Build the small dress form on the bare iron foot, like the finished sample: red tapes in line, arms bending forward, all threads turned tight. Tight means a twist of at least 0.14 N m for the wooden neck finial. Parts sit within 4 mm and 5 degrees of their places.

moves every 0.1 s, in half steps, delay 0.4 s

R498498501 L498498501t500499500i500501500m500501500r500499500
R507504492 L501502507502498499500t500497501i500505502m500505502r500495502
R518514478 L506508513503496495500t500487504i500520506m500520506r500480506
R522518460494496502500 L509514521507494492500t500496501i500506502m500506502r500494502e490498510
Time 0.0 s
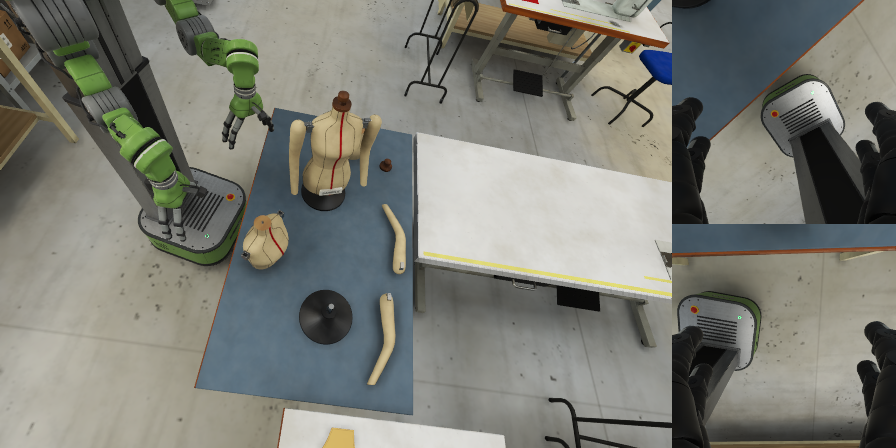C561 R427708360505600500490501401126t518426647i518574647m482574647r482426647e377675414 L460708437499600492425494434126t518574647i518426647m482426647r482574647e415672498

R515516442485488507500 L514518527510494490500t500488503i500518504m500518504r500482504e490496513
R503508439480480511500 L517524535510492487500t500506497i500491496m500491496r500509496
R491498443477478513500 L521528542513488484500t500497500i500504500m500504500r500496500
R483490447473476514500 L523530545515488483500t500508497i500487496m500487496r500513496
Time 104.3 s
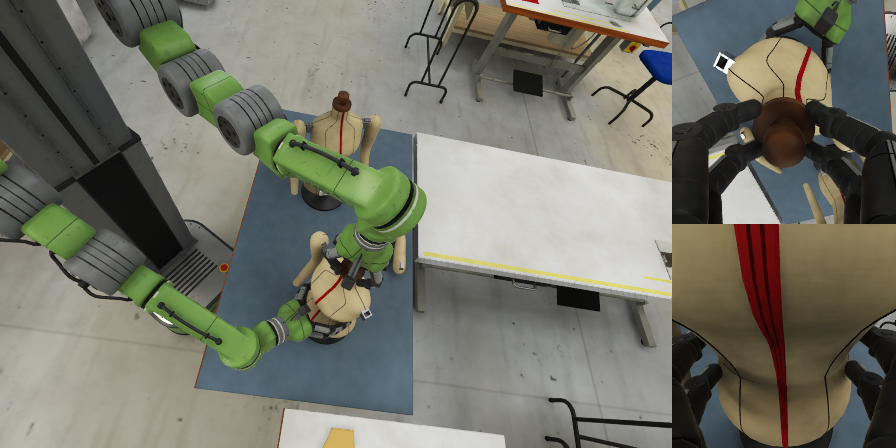C561 R528713304578536551555500416115t518433647i518565646m482561647r482436646e416657305 L532654307500600500415500553033t519523646i518475646m482478645r482522645e477612358

L498498504500602500500e503500498
L498498504500600500500e503496498
L498498504500600500500e502494499
L498498504498602501500e503496500
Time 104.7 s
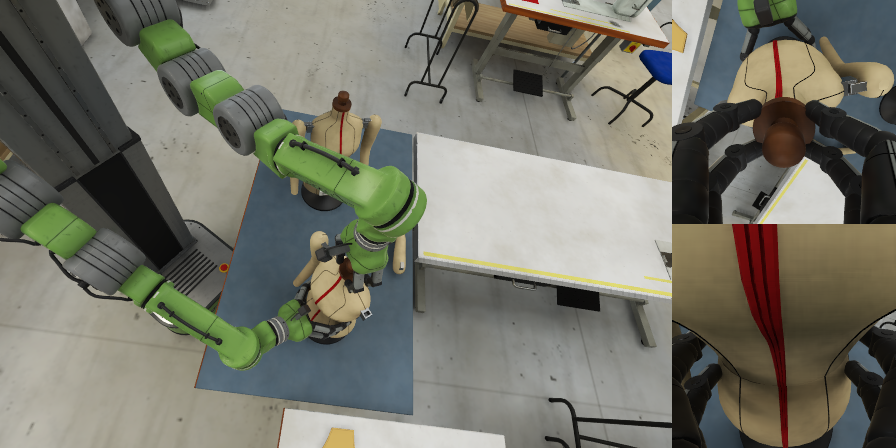C561 R528712304578536551555500416115t518433647i518565646m482561647r482436646e416657305 L532654307500600500476500597032t519523646i518475646m482478645r482522645e477613358

L498498504498602501500e503500500
L498498504499602498500e502498499
L498498504499602498500
L498498504500602500500e503498500
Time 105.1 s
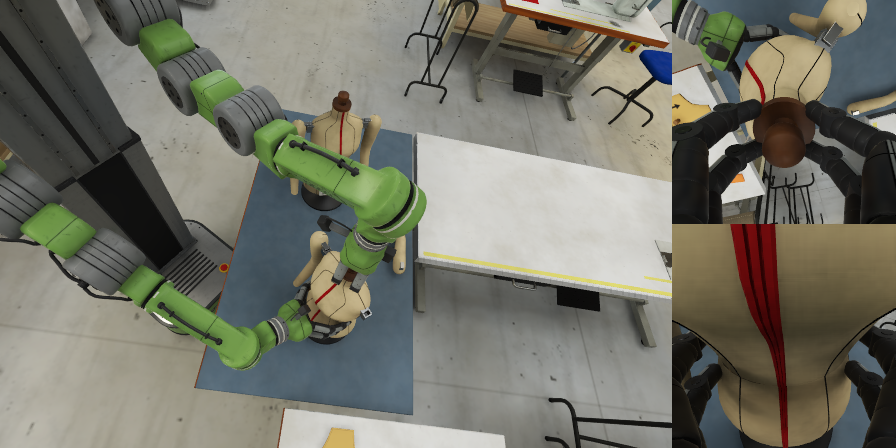C561 R528712304578536551555500416115t518433647i518565646m482561647r482436646e416657304 L532654307500600500551500586032t519523646i518475646m482478645r482522645e477613358

L498498504498602501500e503494500
L498498504498600501500
L499498506500600500500e502498499
L498498504500602500500e502494499
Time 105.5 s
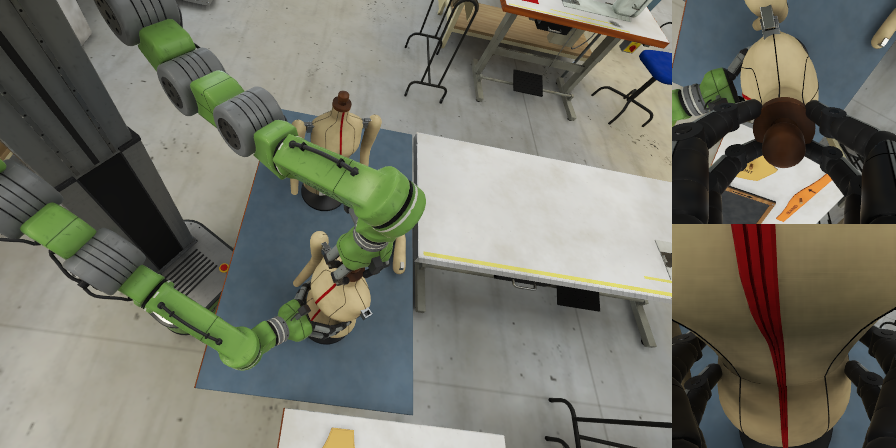C561 R528713304578536551555500416115t518433647i518565646m482561647r482436646e416656304 L532654307500600500597500525032t519523646i518475646m482478645r482522645e477613358

L497498505500602500500e502498499
L497498505500602500500
L498498504498602501500
L498498504498600501500
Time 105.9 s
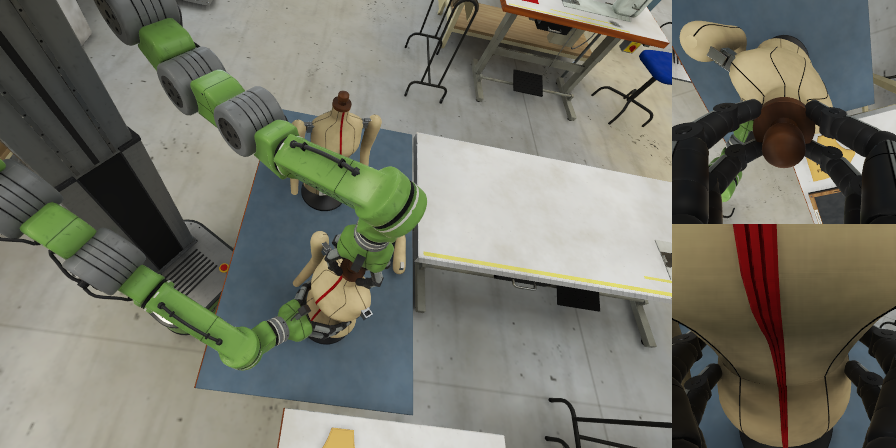C561 R528713304578536551555500416115t518433647i518565646m482561647r482436646e417656304 L532654307500600500587500450032t519523646i518475646m482478645r482522645e478613358

L499498506499596498500
L498498504500562500500
L498498504500522500500
hold
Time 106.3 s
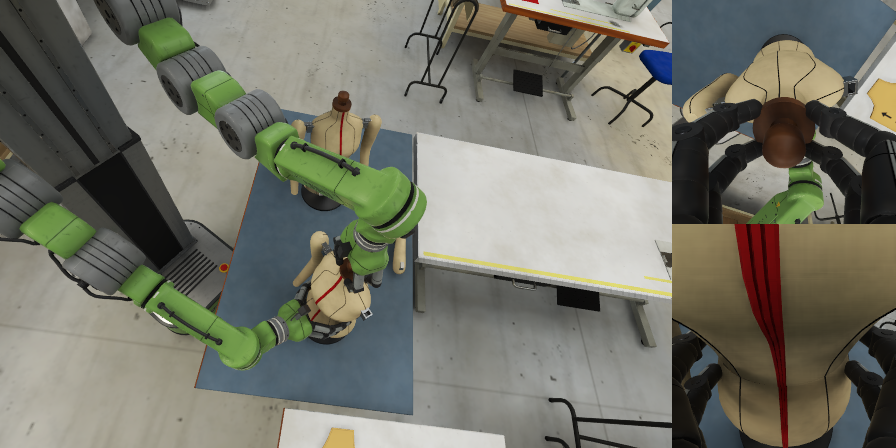C561 R528713304578536551555500416115t518433647i518565646m482561647r482436646e417656304 L532654307499600500526500404032t519523646i518475646m482478646r482522645e478614358

hold
Lt500491497i500515496m500513496r500488497
Lt500497499i500506499m500505499r500495499
L497500505500494500500t500501500i500499500m500499500r500501500
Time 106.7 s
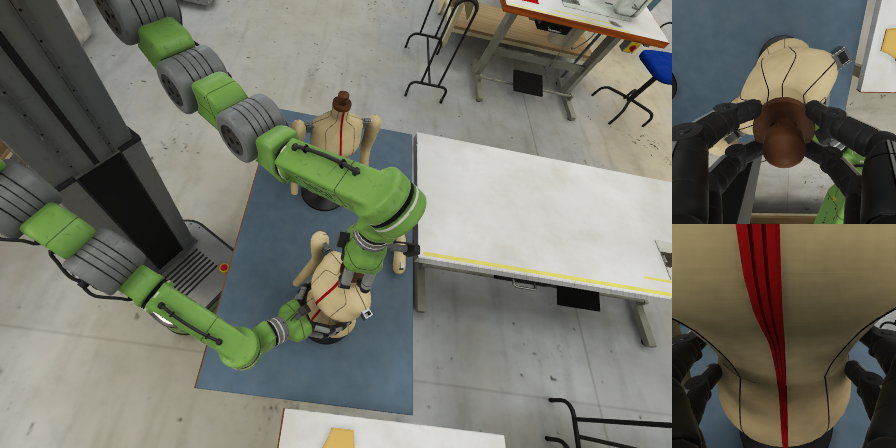C561 R528713304578536551555500416115t518433647i518565646m482561647r482436646e417656304 L532654307500600500489500401032t519523646i518475646m482478645r482522645e478616357

L497500505500486500500i500499500m500499500
L498500504498466501500t500502500i500499500m500498500r500502500
L498500504498442501500t500502500i500498500m500498500r500502500
L498500504501420502500t500506500i500496500m500494500r500506500
L498500504501404502500t499508500i500492500m500490500r500510500
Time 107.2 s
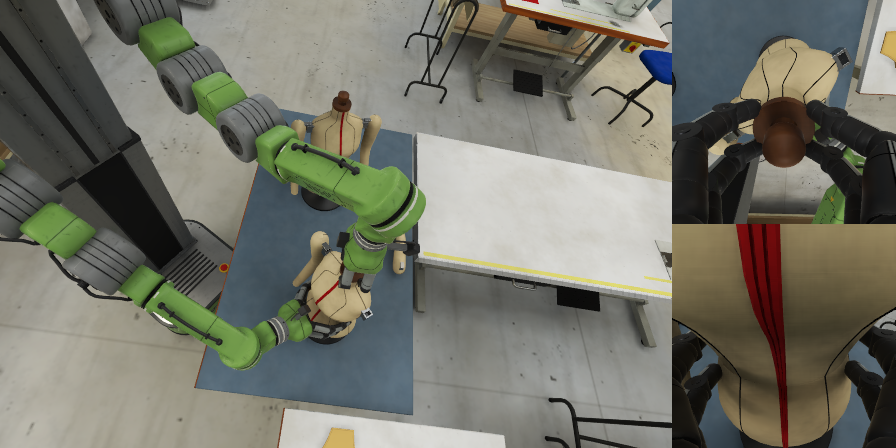C561 R528713304578536551555500416115t518433647i518565646m482561647r482436646e417656304 L532654307500600500492500400035t519525646i518473646m482477646r482524646e478616357

L499498506500398500500i500492500
L499498506500396500500i500497500m500495501r500505501
L499500506500394500500t500501501
L498500504500396500500
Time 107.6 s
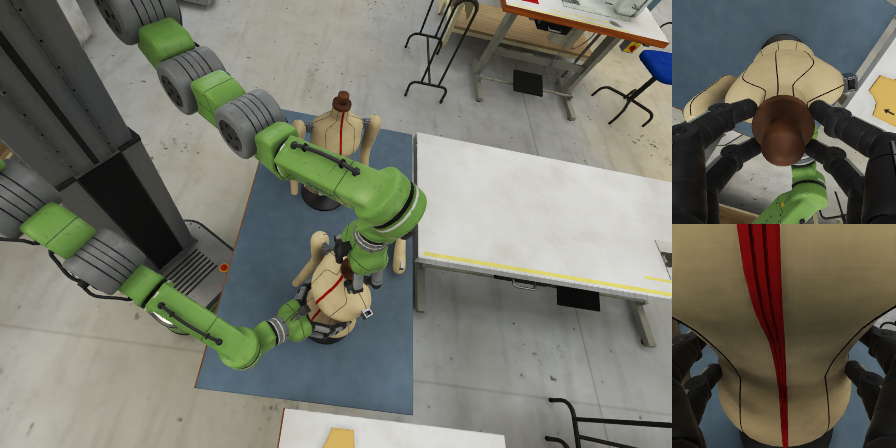C561 R528713304578536551555500416115t518433647i518565646m482561647r482436646e417656304 L532654307499600500541500409043t519529646i518470646m482473646r482527646e478614358

L498500504500396500500e500482500
Re504504499 L498498504500396500500e503490498
L498498504501396502500e503498498
L498498504501396502500e505502496
